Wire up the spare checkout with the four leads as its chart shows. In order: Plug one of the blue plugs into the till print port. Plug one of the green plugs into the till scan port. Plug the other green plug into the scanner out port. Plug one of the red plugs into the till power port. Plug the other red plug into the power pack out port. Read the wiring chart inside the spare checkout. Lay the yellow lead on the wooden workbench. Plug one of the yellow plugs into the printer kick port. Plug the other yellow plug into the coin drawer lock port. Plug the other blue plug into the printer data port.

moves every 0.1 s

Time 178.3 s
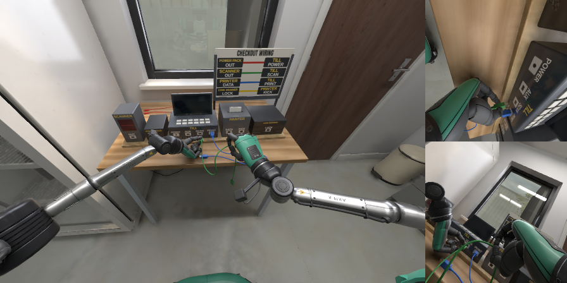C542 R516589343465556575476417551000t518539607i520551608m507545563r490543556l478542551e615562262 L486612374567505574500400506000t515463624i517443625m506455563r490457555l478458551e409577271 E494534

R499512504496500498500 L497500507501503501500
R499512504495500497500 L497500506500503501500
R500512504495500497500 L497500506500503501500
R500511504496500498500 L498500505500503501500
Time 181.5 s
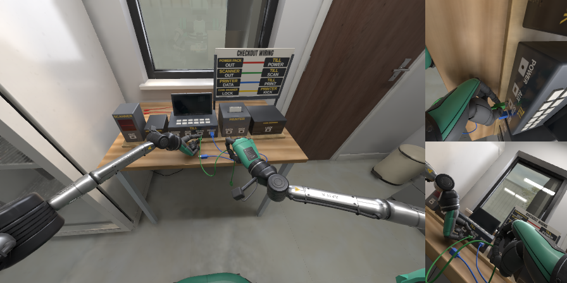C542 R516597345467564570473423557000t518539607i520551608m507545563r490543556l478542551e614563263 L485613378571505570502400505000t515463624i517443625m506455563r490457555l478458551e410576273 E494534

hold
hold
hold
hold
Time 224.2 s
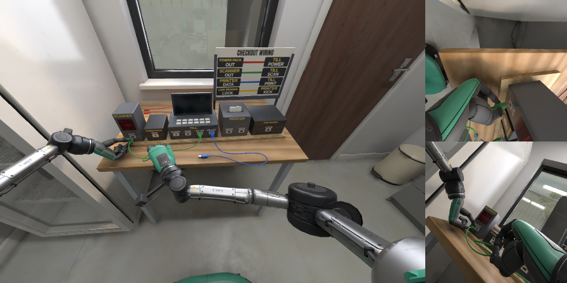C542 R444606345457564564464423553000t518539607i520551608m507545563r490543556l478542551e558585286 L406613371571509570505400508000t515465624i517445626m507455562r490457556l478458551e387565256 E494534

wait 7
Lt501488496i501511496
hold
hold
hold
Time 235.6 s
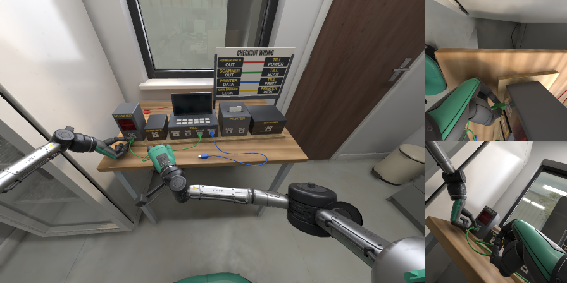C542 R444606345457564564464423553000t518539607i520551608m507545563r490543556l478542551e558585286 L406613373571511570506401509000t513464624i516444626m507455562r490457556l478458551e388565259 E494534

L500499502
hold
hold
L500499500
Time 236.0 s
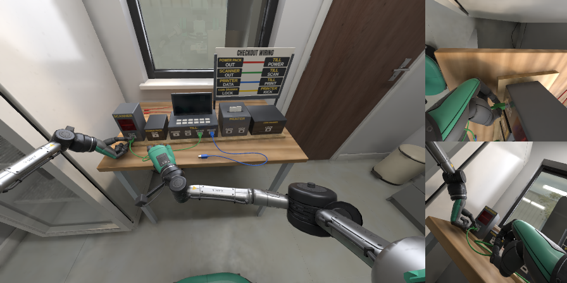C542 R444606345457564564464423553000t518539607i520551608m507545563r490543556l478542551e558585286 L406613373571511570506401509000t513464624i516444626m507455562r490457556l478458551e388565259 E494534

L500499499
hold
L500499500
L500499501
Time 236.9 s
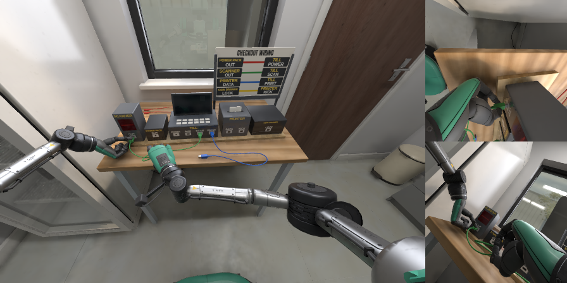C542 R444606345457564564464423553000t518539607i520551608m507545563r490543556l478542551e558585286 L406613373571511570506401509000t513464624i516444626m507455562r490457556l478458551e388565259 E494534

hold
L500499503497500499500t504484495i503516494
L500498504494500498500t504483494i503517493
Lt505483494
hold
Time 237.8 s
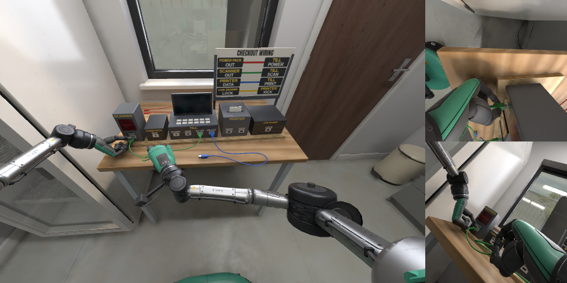C542 R444606345457564564464423553000t518539607i520551608m507545563r490543556l478542551e558585286 L405613374572514568502402518000t511462623i516444626m507455562r490457556l478458551e391564264 E494534

L501499504498499498500
hold
Lt508485494i503517493
hold
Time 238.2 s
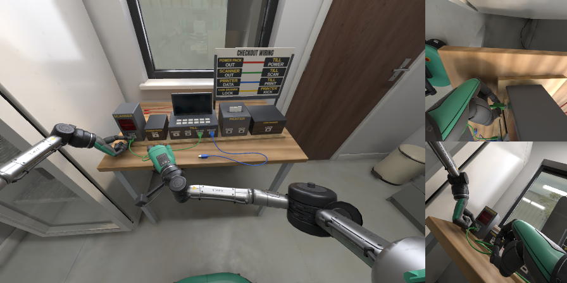C542 R444606345457564564464423553000t518539607i520551608m507545563r490543556l478542551e558585286 L405613374571514568500402520000t511462623i516443626m507455562r490457556l478458551e392563265 E494534

L500499504499500500500t509479492i505524489
L500498505495500499500t509478491i505526488
L501498506495500498500
hold
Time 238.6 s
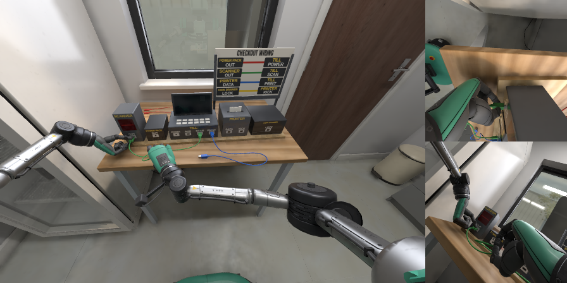C542 R444606345457564564464423553000t518539607i520551608m507545563r490543556l478542551e558585286 L405612375572517567499403525000t511461623i516443626m507455562r490457556l478458551e394562268 E494534

L501499505499499499500
hold
hold
L501498506497500500500t511475489i506530485
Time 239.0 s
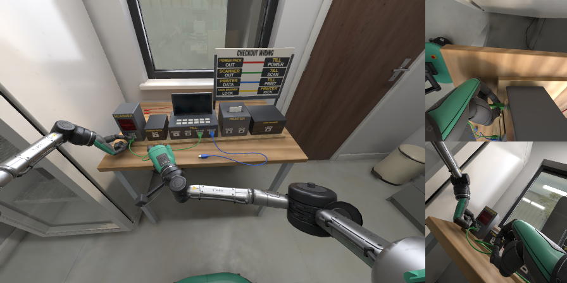C542 R444606345457564564464423553000t518539607i520551608m507545563r490543556l478542551e558585286 L405612375572517567499403526000t511461623i516443626m507455562r490457556l478458551e394562269 E494534

L502498507494500500500t511470485i507535480
L502497507t512470485i508535480
Li508536479
Li508535480
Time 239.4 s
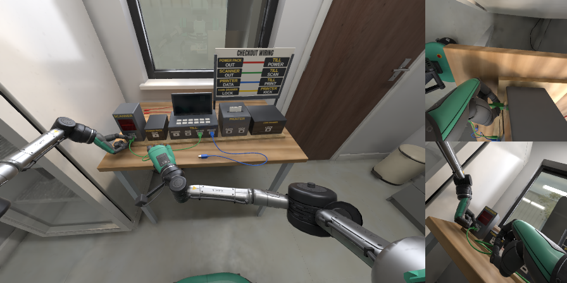C542 R444606345457564564464423553000t518539607i520551608m507545563r490543556l478542551e558585286 L405612375572521566499405532000t510460622i516443626m507455562r490457556l478458551e397560272 E494534

hold
hold
L502498507497499499500t514471485i508535481
L502497508494499499500
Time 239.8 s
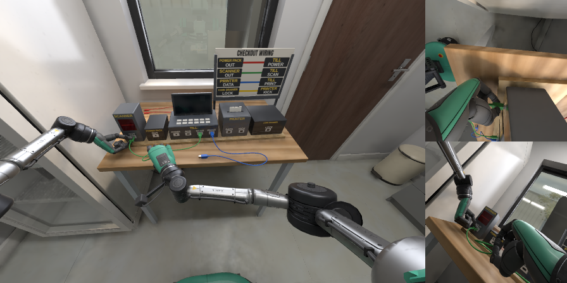C542 R444606345457564564464423553000t518539607i520551608m507545563r490543556l478542551e558585287 L405612375572522566498406534000t510459622i516443626m507455562r490457556l478458551e398560273 E494534

hold
L503498507t509471485i508536479
hold
L502499504500500500500
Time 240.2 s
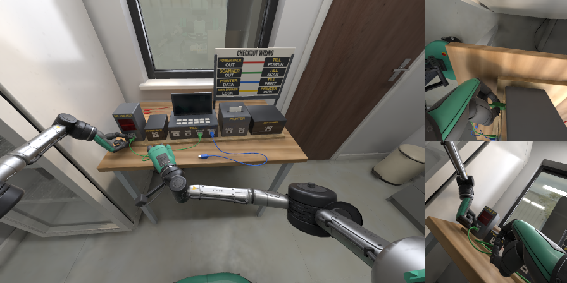C542 R444606345457564564464423553000t518539607i520551608m507545563r490543556l478542551e558585286 L405612376572524565498407537000t510459622i516443626m507455562r490457556l478458551e401558276 E494534

hold
hold
hold
L502499501t509476489i507532483
L503499497t508479491i506529486
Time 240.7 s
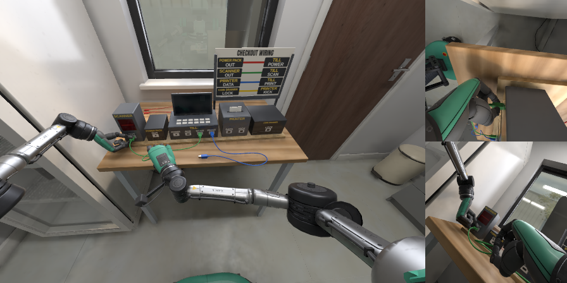C542 R444606345457564564464423553000t518539607i520551608m507545563r490543556l478542551e558585286 L405612376572524565498407537000t510460622i516443626m507455562r490457556l478458551e401558276 E494534

L503499494t508481493i505526488
L503499492t506482493i504524489
L502499493t505483494i504522491
L502499495i502519492
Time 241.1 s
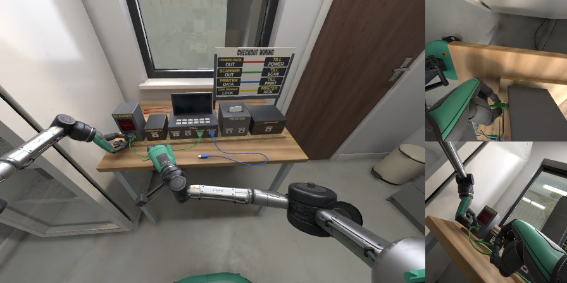C542 R444606345457564564464423553000t518539607i520551608m507545563r490543556l478542551e558585285 L406611374572524566498407537000t513463624i518444626m507455562r490457556l478458551e396559271 E494534

Lt502483493
Lt502482493i503517493
Lt502483493
L501500497t502483494i503516494
L500500499
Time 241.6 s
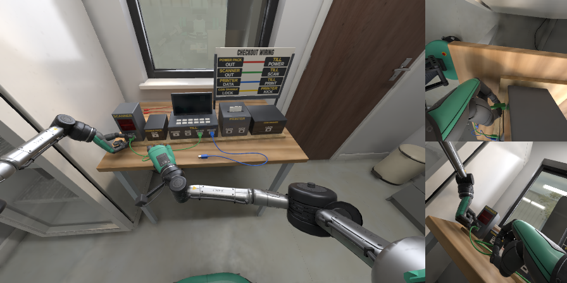C542 R444607345457564564464423553000t518539607i520551608m507545563r490543556l478542551e558585285 L406611374572524566498407537000t513464624i516445626m507455562r490457556l478458551e396560271 E494534

L499501502
L499501504t502482493
L500501505
hold
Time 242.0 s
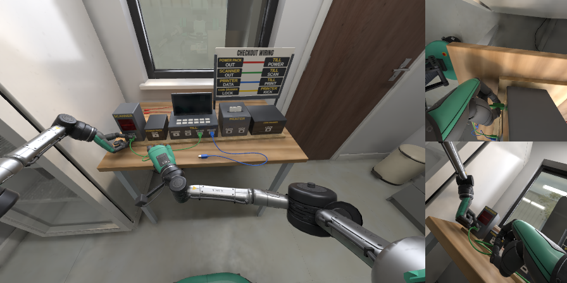C542 R444606345457564564464423553000t518539607i520551608m507545563r490543556l478542551e558585286 L406612375572524565498407537000t510461623i517444626m507455562r490457556l478458551e399559275 E494534

Lt505485495
hold
hold
Lt507477490i504527487m500500501
L500499503t508469484i506535480
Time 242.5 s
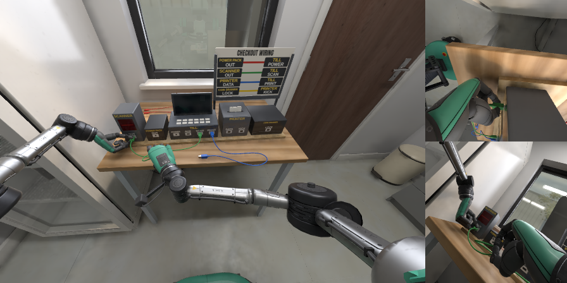C542 R444606345457564564464423553000t518539607i520551608m507545563r490543556l478542551e558585286 L406612375572524565498407537000t509460623i517443626m507455562r490457556l478458551e400559275 E494534

L500499504t509469484
Lt509469484i506536479
L501498504
L501498505
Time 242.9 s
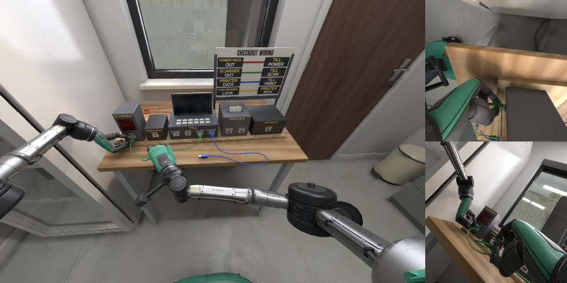C542 R444606345457564564464423553000t518539607i520551608m507545563r490543556l478542551e558585286 L405612376572524565498407537000t508459622i517443626m507455563r490457556l478458551e401558276 E494534

hold
L501498505
Lt512471485i507537478
hold
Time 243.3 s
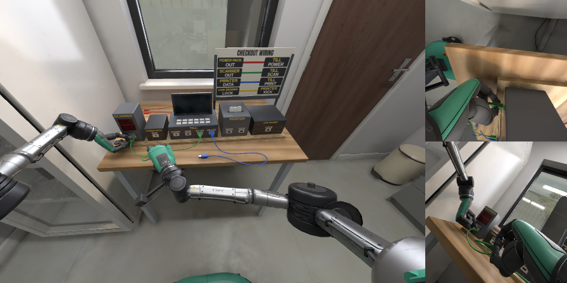C542 R444606345457564564464423553000t518539607i520551608m507545563r490543556l478542551e558585286 L405612376572525565498407538000t507458621i517443626m507455563r490457556l478458551e403558278 E494534

hold
R500504501 L502498503t506485494i503520492
R499508500499501499500 L502497502t500499500i501500500
R498510500498501499500 L502497501t500501500i500499500
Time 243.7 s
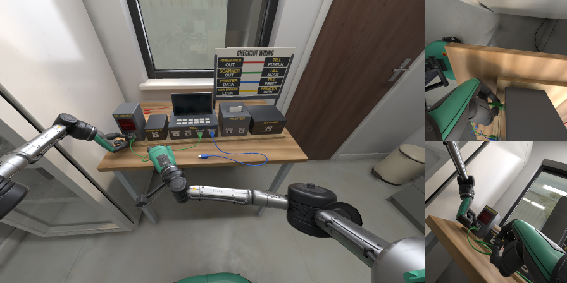C542 R444608345458564564464424553000t518539607i520551608m507545563r490543556l478542551e557585286 L405612376572524565498407537000t507458621i516441627m507455563r490457556l478458551e402558277 E494534

R499510499498501499500 L502498500t500502500
R500510500498501499500 L501499498500499502500t501503500i500500499
R499510499498502499500 L500498496500499504500t500503500i500499499
R498510499498502498500 L497497494499497509500t503511502i499492499m500502503r500502503l501502502
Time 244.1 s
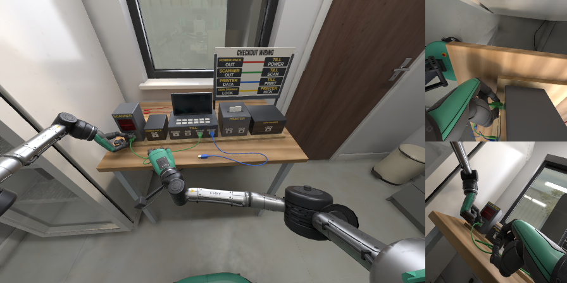C542 R443612345460567562464426556000t518539607i520551608m507545563r490543556l478542551e555586284 L405611375571526566500407537000t507461621i516439626m507455563r490457556l478458551e398559273 E494534

R498512498498502498500 L495496493498495513500t505514502i499488498m500501503r500503504l500501503
R498512498498501498500 L494494492497494516500t506511502i499491499m500501507r500502506l501502506
R498513498497502499500 L494493492497493517500t505506501i500497500r500500504l500500504
R498513499497502499500e494501499 L493490490497492517500i500501501m500500506r500500503l500500502
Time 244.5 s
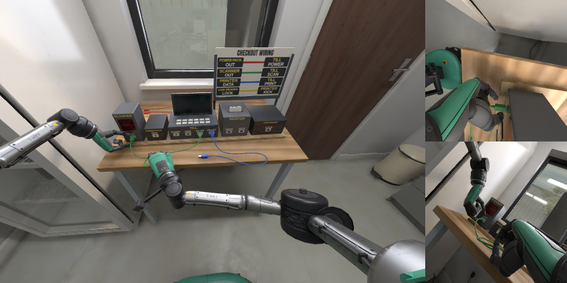C542 R443617344463570561463428559000t518539607i520551608m507545563r490543556l478542551e553588283 L403610373558542570516410541016t513474624i515429625m507457570r490460562l478460556e390556266 E494534

R498513499497502499500 L491487486496490516500m500500504r500500502l500500502e483483484
R499511500498501498500 L491484481496488515500r500500502
R499509499 L494482475496487513500i500501500r500500502
R499508499499501499500 L501480464497488509500r500500502l501500501
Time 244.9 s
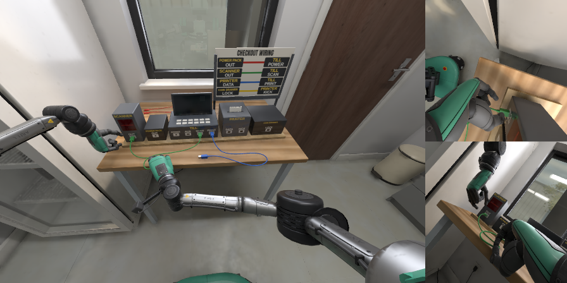C542 R442622344465572560463431562000t518539607i520551608m507545563r490543556l478542551e551588283 L399605366537555575527417548017t514475624i515430626m507457573r490460564l478460558e383550259 E494534

R499508498498501499500 L506478455498488504500
R499507499498501499500 L509480454499490501500
R499507499499501499500 L508483462499492500500m500500501l500501501
R499504500 L506490478499495500500
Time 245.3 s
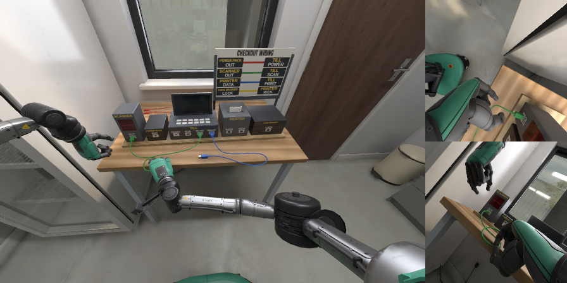C542 R442625344467574559463433564000t518539607i520551608m507545563r490543556l478542551e549589282 L401597349523557578523418553017t514475624i515430626m507457574r490460566l479460559e375545245 E494534

L502497492
hold
hold
L500499500
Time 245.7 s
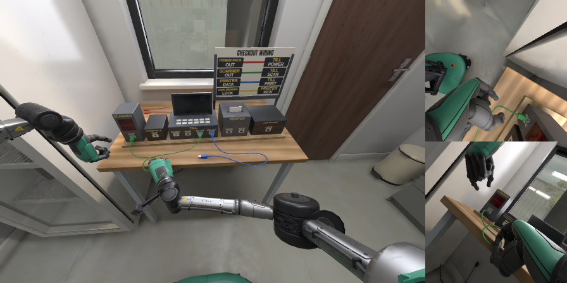C542 R442626343467574559463433564000t518539607i520551608m507545563r490543556l478542551e549589281 L401597347522558579522419554017t514475624i515430626m507457574r490460566l478461560e375544243 E494534

hold
hold
L500499500
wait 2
Rt501508495i501492494m500500501l500500501 L503503492498499495500
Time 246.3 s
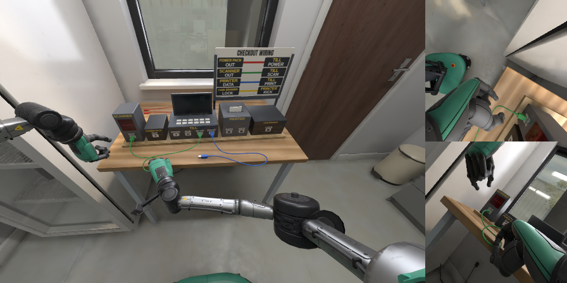C542 R442626343467574559463433564000t518539607i520551608m507545563r490543556l478542551e549589282 L401596347522558578522419554017t514475624i515430626m507457574r490460566l478461560e375544244 E494534

R500500499t500500497i500502497m500499505r500498504l501499503 L506507485496497489500
Rt499491500i498512499m499501507r500497508l501498507 L509512478495495485500
Rt499487501i497516500m499499509r500498505l500498504 L510513476495494483500
R500499499m500499507r500500503l500499502 L510514474494494482500
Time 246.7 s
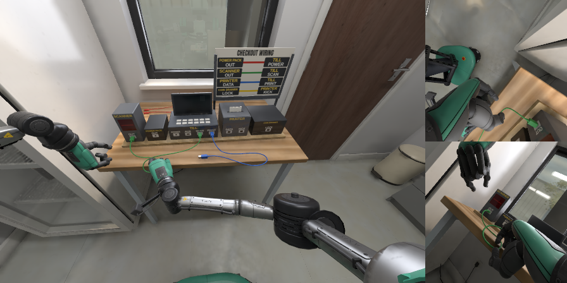C542 R442626343467574559463433564006t517532606i518562607m506545570r490540562l478540556e549589281 L404601340527558576504420560017t514475624i515430626m507457574r490460566l478461560e373544238 E494534

Rr500500502l500500502 L510513475494494482500
R501499498t500499499 L510513475494494482500
Rt500500499r500500502 L509511476494493482500
R501498498r500500502l501500502 L508506478494492483500
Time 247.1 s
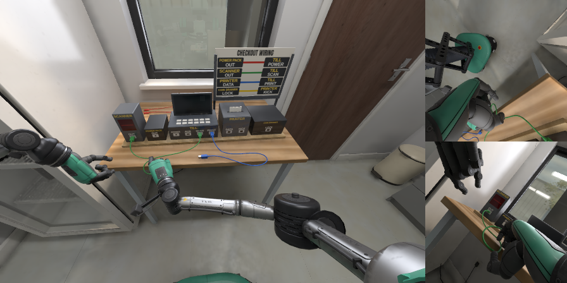C542 R442626343467574559463433564014t517527606i517568608m506543574r490540564l478539558e549589281 L408605330534557575479427565017t514475624i515430626m507457574r490460566l478461560e371543231 E494534

R501496498 L507502480494491484500
R502494497 L506500481494490484500
R502493496 L506499481494490484500
R503491495 L506499482494490484500
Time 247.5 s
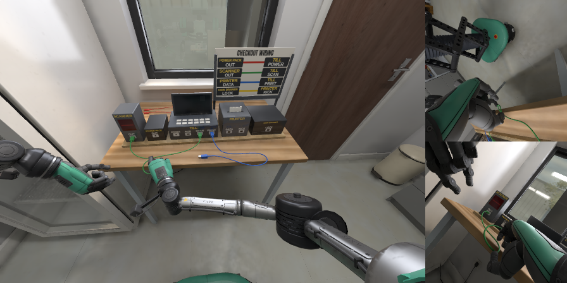C542 R442624342467574559463433564014t517526606i517568608m506543574r490540566l479539560e550589281 L411606322536555575455440566017t514475624i515430626m507457574r490460566l478461560e371540224 E494534

R503490495 L506499483494490485500
R504489495 L504497485494489485500
R503489495 L503495488494488486500
R504488495e506496504 L502494490493487487500
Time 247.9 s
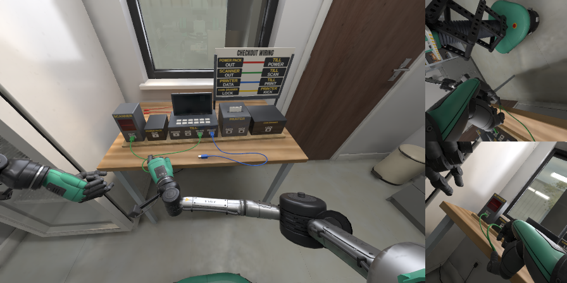C542 R444620340467574559463433564014t517526606i517568608m506543574r490540566l479539560e553589282 L413605316536554576434456562017t514475624i515430626m507457574r490460566l478461560e371537219 E494534

R504488494 L503493491493487487500
R506486494 L502493491493487488500
R507485494 L503494491493486488500
R509483494 L502495493492486489500
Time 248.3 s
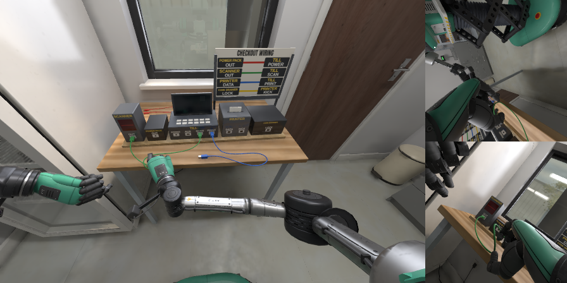C542 R446614337467574559463433564014t517526606i517568608m506543574r490540566l479539560e556588283 L413602313530557577418475551017t514475624i515430626m507457574r490460566l478461560e371534214 E494534

R510482494 L502496496492486490500
R511482494 L502497498491486491500
R510482495 L502497498491486491500
R510483495e511494505 L502497498492487492500
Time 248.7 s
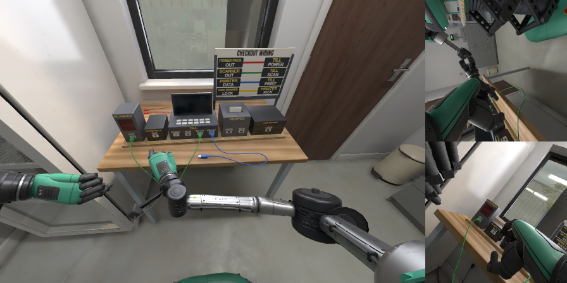C542 R450607335467574559463433564014t517526606i517568608m506543574r490540566l479539560e561587283 L414601311523563575407492536017t514475624i515430626m507457574r490460566l478461560e371532211 E494534

R509483495 L501498498494489493500
R506489497 L501499499496494496500
hold
L500500500500500500500
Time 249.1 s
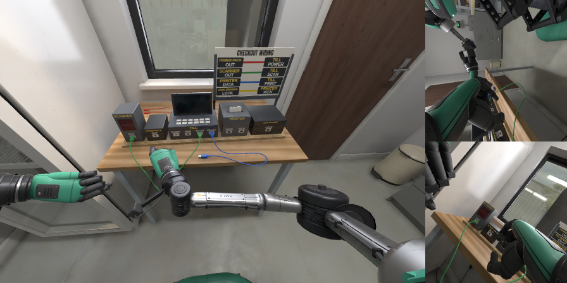C542 R452603334467574559463433564014t517526606i517568608m506543574r490540566l479539560e563585285 L414601311520566573404500526017t514475624i515430626m507457574r490460566l478461560e371531210 E494534

hold
R500500499
hold
hold
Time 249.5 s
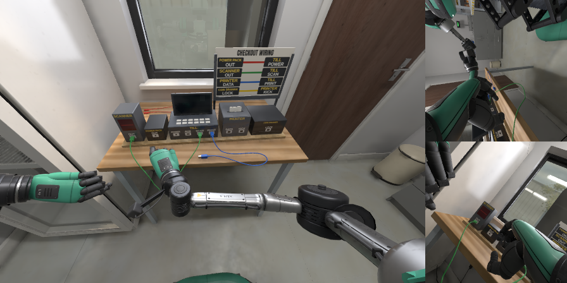C542 R452603333467574559463433564014t517526606i517568608m506543574r490540566l479539560e563585285 L414601310520566573404500526017t514475624i515430626m507457574r490460566l478461560e371531210 E494534

hold
hold
hold
hold
hold
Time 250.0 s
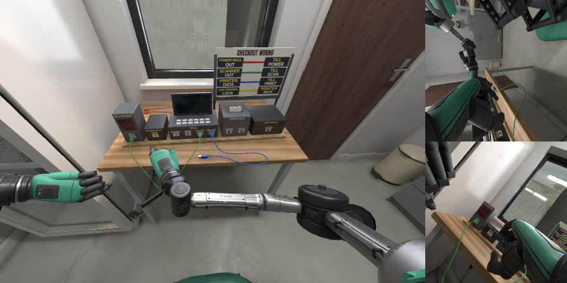C542 R452603333467574559463433564014t517526606i517568608m506543574r490540566l479539560e563585285 L414601310520566573404500526017t514475624i515430626m507457574r490460566l478461560e371531210 E494534

R500497500e499504494 L500497500
R500490500e497510480 L500491500e500492499
R500481499e494510467 L500482500501500500500e500482499
R500473499501500500500e491504462 L500474499e500475499
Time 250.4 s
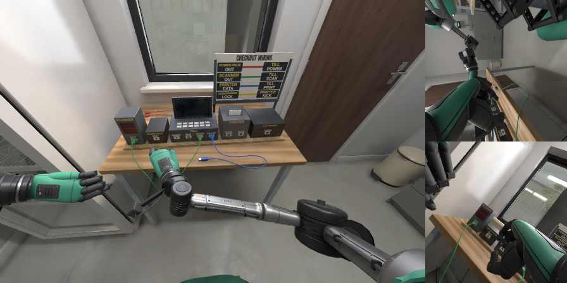C541 R452602335467574558463433564014t517526606i517568608m506543574r490540566l479539560e562593280 L414600312520565573404499526017t514475624i515430626m507457574r490460566l478461560e371532211 E494534

R500469499e489498463 L501470499e500471499
R500472500e489493468 L501472499e500473499
R501476501e490490473 L500475500e500476500
R500479501e491488477 L499478501e500479500
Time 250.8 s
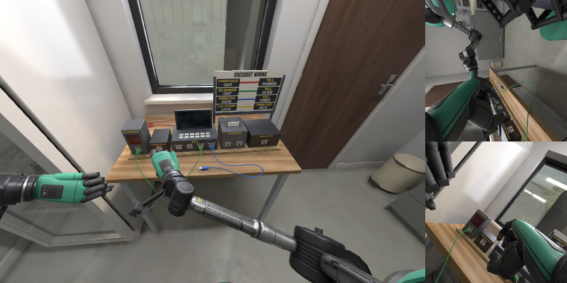C539 R452602340467574559463433564014t517526606i517568608m506543574r490540566l479539560e557601272 L413600316520565573404499526017t514475624i515430626m507457574r490460566l478461560e371533215 E494534

R500479500e491487478 L500480501e500480500
R500479500e490486477 L501480500e500480500
R500480500e488486474 L500479499e500479500
R500483499e486486472 L500482500e500480501
